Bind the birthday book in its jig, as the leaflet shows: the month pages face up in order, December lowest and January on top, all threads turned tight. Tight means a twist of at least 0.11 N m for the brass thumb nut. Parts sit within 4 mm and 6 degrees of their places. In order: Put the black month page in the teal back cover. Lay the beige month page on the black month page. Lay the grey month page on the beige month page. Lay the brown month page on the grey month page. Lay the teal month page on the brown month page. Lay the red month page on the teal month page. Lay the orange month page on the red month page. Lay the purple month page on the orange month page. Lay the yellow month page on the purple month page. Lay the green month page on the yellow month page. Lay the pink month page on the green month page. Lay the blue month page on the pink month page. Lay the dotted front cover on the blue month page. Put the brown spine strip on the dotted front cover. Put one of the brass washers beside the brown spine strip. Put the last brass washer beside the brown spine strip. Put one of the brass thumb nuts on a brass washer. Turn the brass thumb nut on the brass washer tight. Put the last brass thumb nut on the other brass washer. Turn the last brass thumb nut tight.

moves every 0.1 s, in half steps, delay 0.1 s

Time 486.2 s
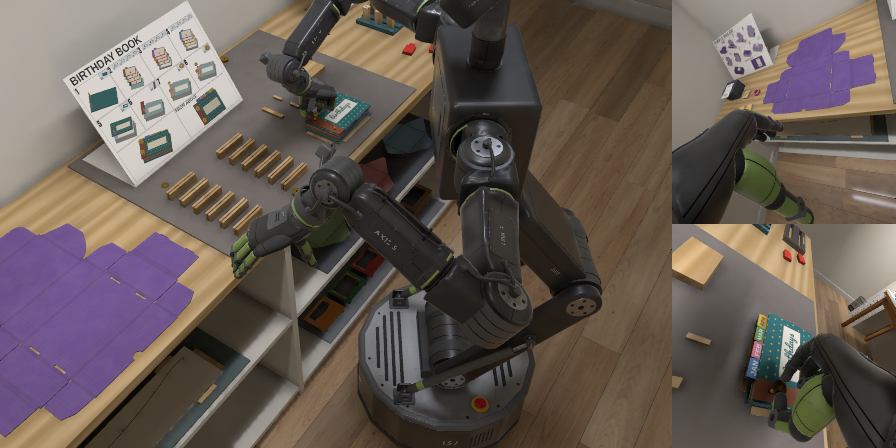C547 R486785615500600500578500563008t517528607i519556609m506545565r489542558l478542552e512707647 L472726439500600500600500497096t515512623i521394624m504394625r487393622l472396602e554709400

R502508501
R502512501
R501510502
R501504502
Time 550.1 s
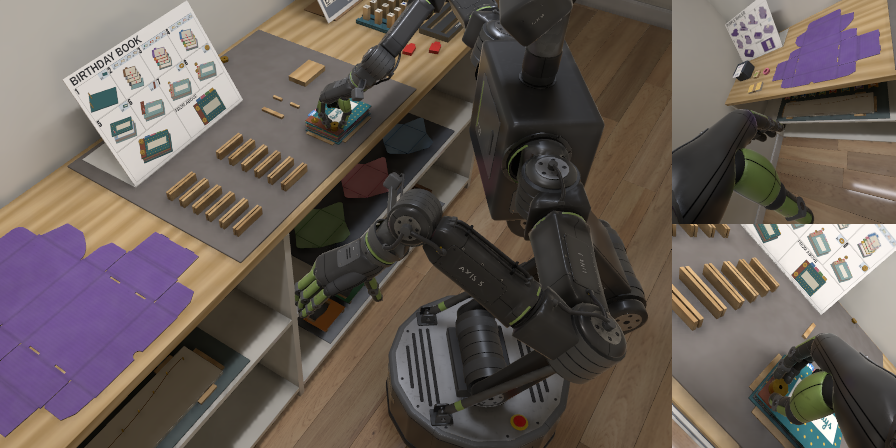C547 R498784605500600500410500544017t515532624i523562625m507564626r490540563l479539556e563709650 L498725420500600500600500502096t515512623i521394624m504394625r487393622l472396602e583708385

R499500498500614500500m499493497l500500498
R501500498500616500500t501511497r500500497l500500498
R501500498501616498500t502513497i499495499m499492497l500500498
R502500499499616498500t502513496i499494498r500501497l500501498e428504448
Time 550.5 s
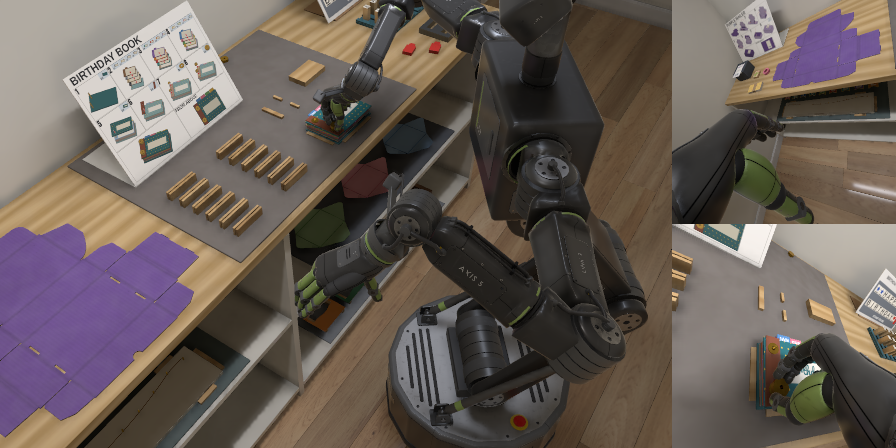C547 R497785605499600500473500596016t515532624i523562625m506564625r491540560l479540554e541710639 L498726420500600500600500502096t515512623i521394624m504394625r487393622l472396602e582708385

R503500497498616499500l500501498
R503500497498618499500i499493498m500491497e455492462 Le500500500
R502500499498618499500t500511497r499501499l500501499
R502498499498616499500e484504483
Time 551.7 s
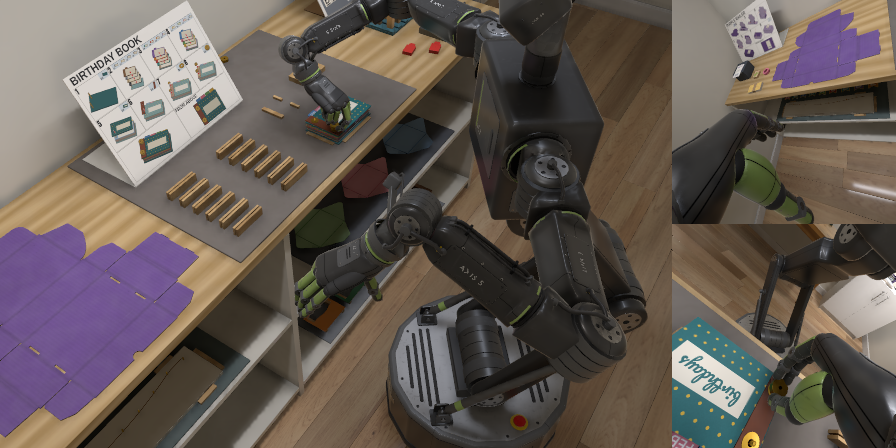C547 R497785606501600501572500431016t515530625i523561625m507562625r490543556l478542551e545714642 L498725420500600500600500502096t515512623i521394624m504394625r487393622l472396602e583708385

R501500498499618504500
R501500498499618502500
R500500500499618502500
R500500500497610503500
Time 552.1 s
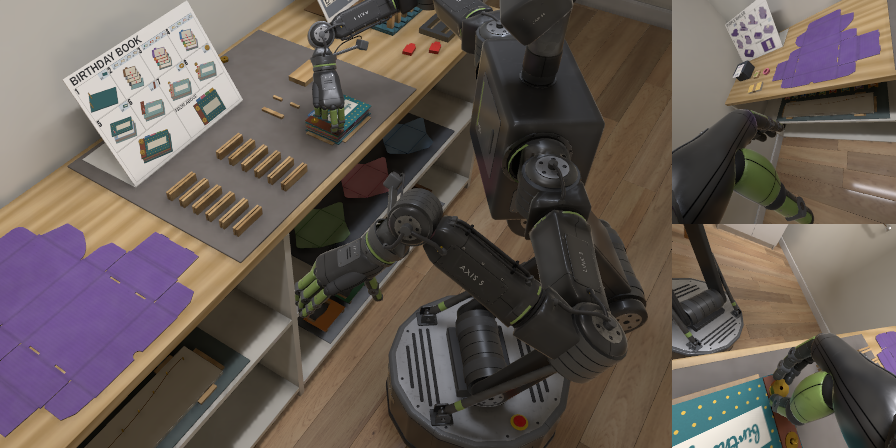C547 R498785605501600501493501400016t514531625i523560625m506563625r490543556l478542551e565713650 L498725420500600500600500502096t515512623i521394624m504394625r487393622l472396602e583708385

R500500500497592503500t502515496
R499500502499576502500
R499500502499564502500
R499500502499538502500
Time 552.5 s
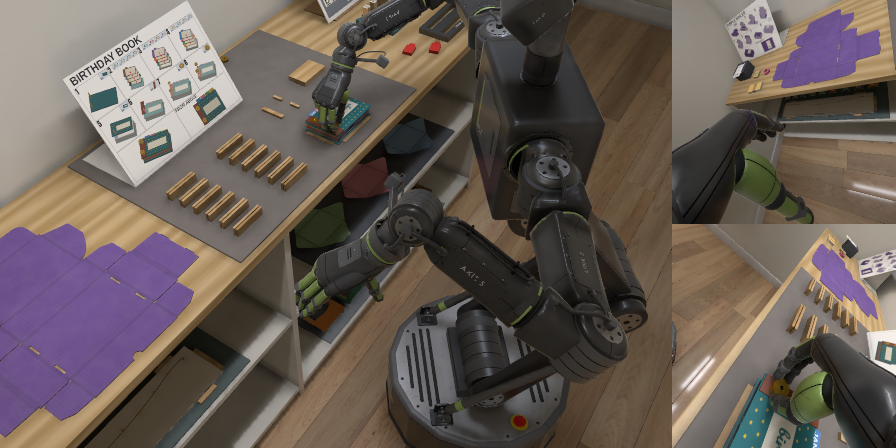C547 R498785605501600500434501425016t514531624i523561625m506564625r490543556l478542551e577712653 L499725420500600500600500502096t515512623i521394624m504394625r487393622l472396602e583708385

R499500502499514502500
Rt502511497
Rt502513496m500492497
Rt501509498i500496499m500494499
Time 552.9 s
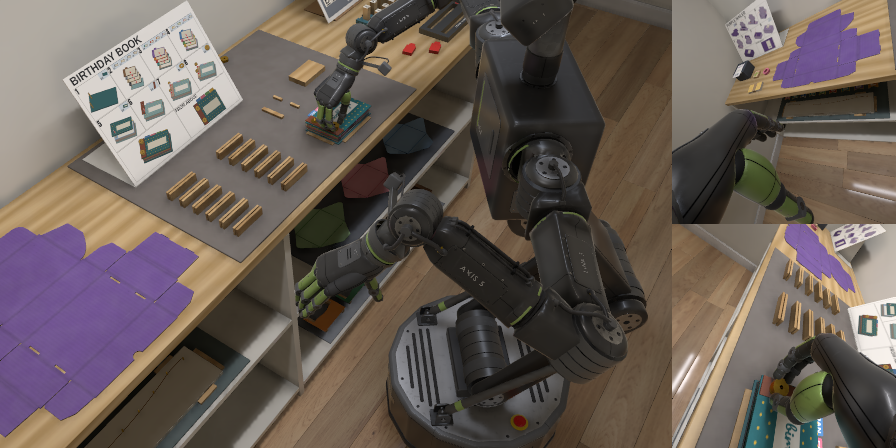C547 R498785605500600500426500433016t515532624i523561625m506564625r490543556l478542551e579712653 L498725420500600500600500502096t515512623i521394624m504394625r487393622l472396602e583708385

Rt500503500i500499500m500498500
R500500500t500499500i500501500m500501500
Rt500497500i499504500m500504500
Rt500494499i500506499m500506499r500500501
Rt500491499i500509499m500508499r500499502l500498504
Rt500494500i500506500m500504500r500498506l500499503
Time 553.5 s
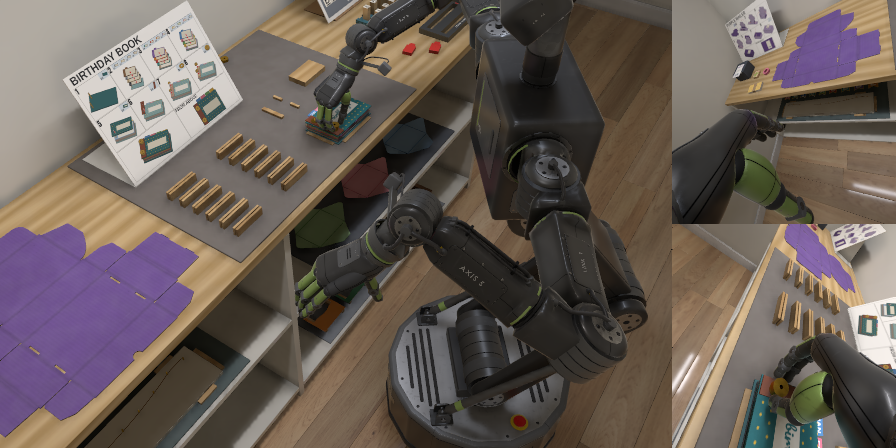C547 R497785605500600500426500433025t515527624i523566625m506569625r490543556l478542551e579712653 L498725420500600500600500502096t515512623i521394624m504394625r487393622l472396602e583708385

Rm500501500r500499504l501498506
R500498500500494500500r500499506l501499504
R500498500501468498500r500499505l501499504
R500498500501442498500l500500502
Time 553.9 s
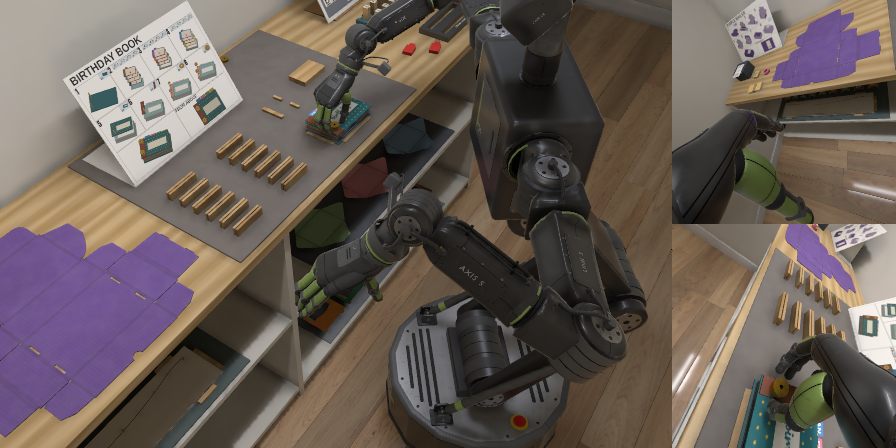C547 R497785605500600500429500429034t515522625i523571625m506571625r490541562l479539557e577712653 L498725420500600500600500502096t515512623i521394624m504394625r487393622l472396602e583708385

R500498500500430500500l500500502
R500500500500414500500r500500501e436502490
R500500500500396500500
R498496499500386500500
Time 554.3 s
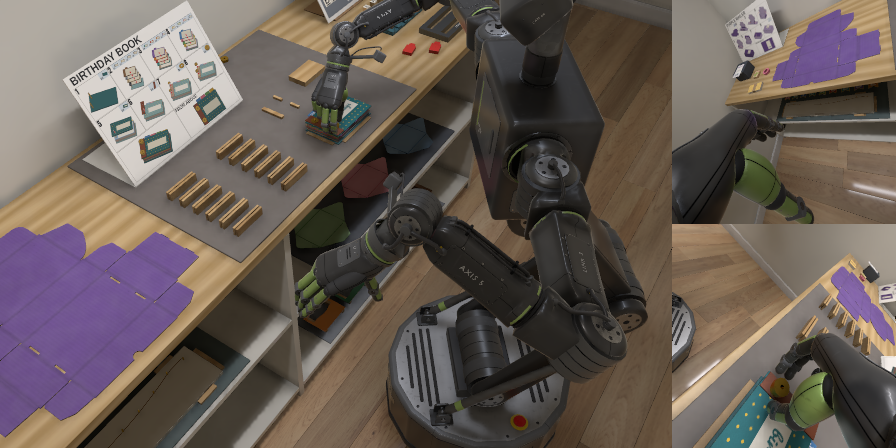C547 R498785606500600500480500402034t515522625i523571625m506571625r490540566l479539559e564713650 L498725420500600500600500502096t515512623i521394624m504394625r487393622l472396602e583708385

R499498498501384498500e399502462
R499498498500384500500
R500498500502384501500
R502500501502382499500
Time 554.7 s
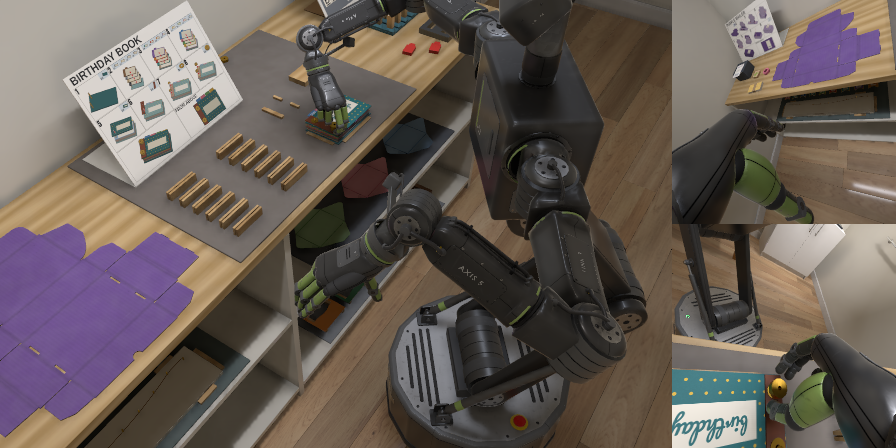C547 R497785605499600499562500421034t515522625i523571625m506571625r490540566l479539560e544714641 L498726420500600500600500502096t515512623i521394624m504394625r487393622l472396602e583708385

R502500501502382499500
R500498500502384501500e445490459
R500498500504384501500
R500498500504384501500
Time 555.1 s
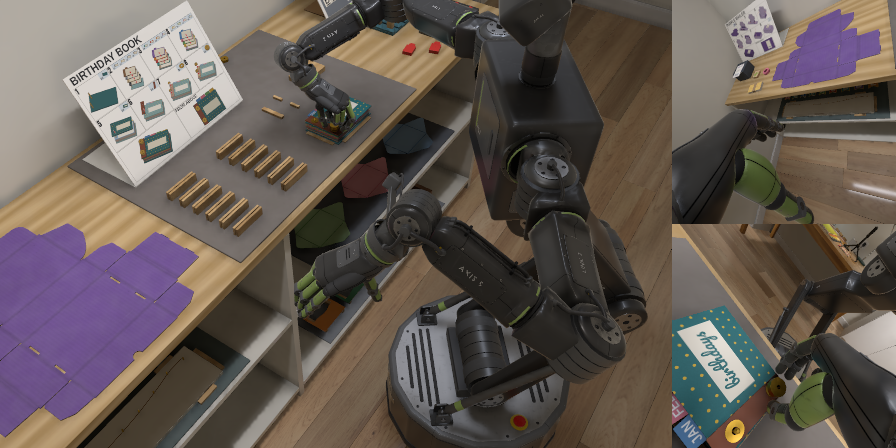C547 R497785605500600499600500497034t515522625i523571625m506571625r490540566l479539560e533713633 L498725420500600500600500502096t515512623i521394624m504394625r487393622l472396602e583708385

R502498501502384501500e480470482 Le500502500
R502498501502384501500
R502498501502384501500
R502498501502386501500e515480513
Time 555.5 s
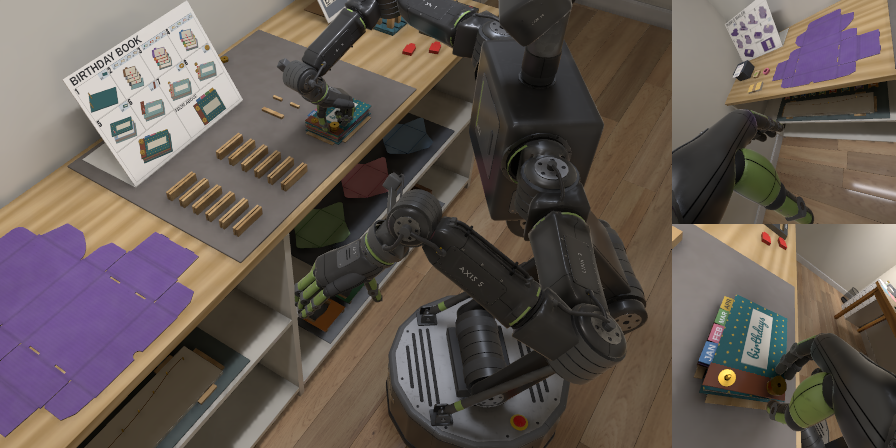C547 R497785605500600500566500575034t515522625i523571625m506571625r490540566l479539560e531708632 L498726420500600500600500502096t515512623i521394624m504394625r487393622l472396602e583708385

R502498501500386500500
R502498501500386500500
R501498502499386502500
R501500502499384502500e586512556
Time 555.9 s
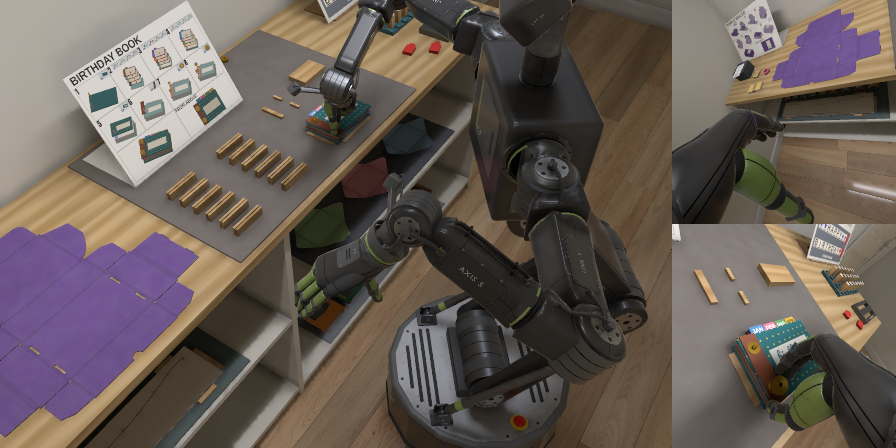C547 R497785605500600500486500599034t515522625i523571625m506571625r490540566l479539560e541705639 L498726420500600500600500502096t515512623i521394624m504394625r487393622l472396602e583708385

R504500501502384501500e609530563
R503498503502388501500
R503498505500392500500
R501498504499422502500
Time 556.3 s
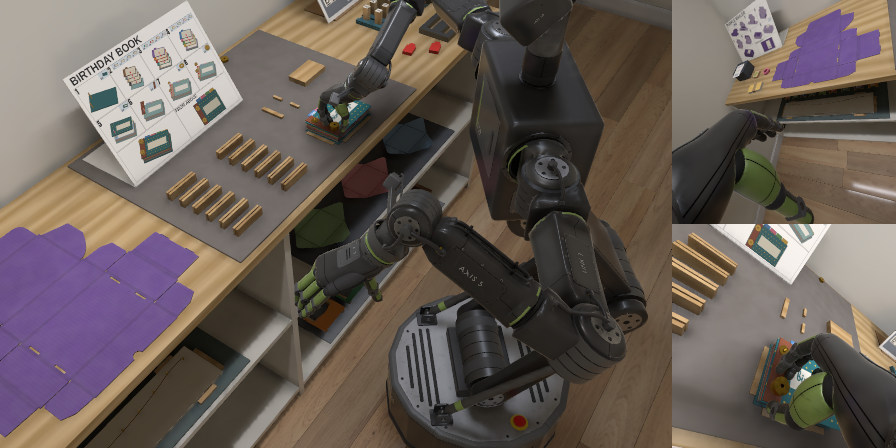C547 R497785605501600500416501554034t515522625i523571625m506571625r490540566l479539560e564710650 L498725420500600500600500502096t515512623i521394624m504394625r487393622l472396602e583708385

R501496504499466504500
R499498502499494502500
hold
Rt500503500i500498500m500498500
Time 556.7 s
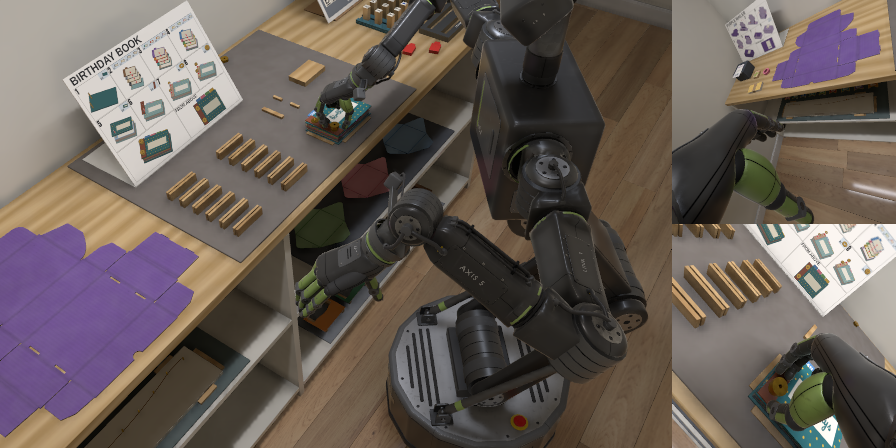C547 R498785605500600500405500531034t515522625i523571625m506571625r490540566l479539560e570711652 L498725420500600500600500502096t515512623i521394624m504394625r487393622l472396602e583708385

Rt500506500i500496500m500495500
Ri500496500
Rt500505500i500496500m500495500
Rt500505500i500496500m500495500
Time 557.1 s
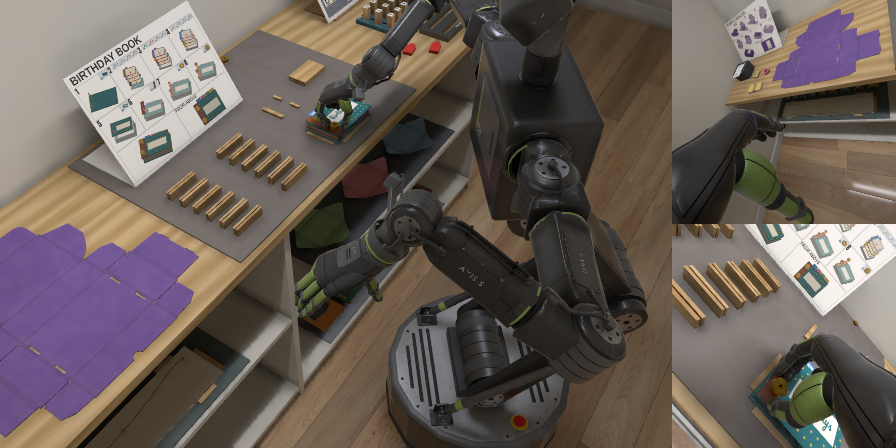C547 R498785605500600500405500531024t515527625i523567625m506567625r490540566l479539560e570711652 L498725420500600500600500502096t515512623i521394624m504394625r487393622l472396602e583708385

Rt500505500i500496500m500495500
Rt500505500i500495500m500501500
Rt500502499i501500500m500499499
Rt501506498i500498499m500496498l500500499
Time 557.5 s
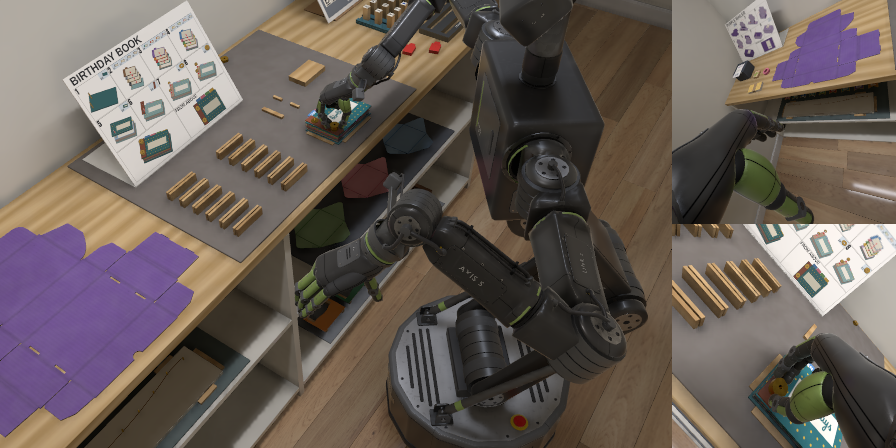C547 R497785605500600500405500531019t515530625i524564626m506565625r490540566l479539560e570711652 L498725420500600500600500502096t515512623i521394624m504394625r487393622l472396602e583708385

Rt501510497i499496499m500493498r500500497l500500497
R500498500500502500500l501500497
R500498500500534500500i499496499r500500497
R501500498498580499500r500500497l501501498
R499500498498608499500t501510497r500500497l501500498
